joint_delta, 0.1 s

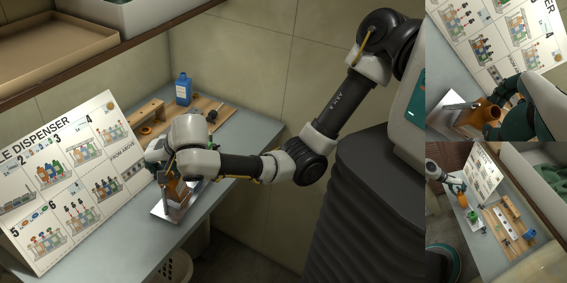R joints 25 0 91 -37 -101 31, 474 -336 150, -26 -17 -95, 64 -77 -4, 34, tips 15 22 124, 24 72 125, 6 70 125, -10 40 66, -21 39 60. Torso joints 449. Base. Camera 655 328 808, -33 -70 -63, -91 42 0

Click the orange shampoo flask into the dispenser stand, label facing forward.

R500500500500500500493t500503500i500496500m500495500r500500500l500500500 B500500500
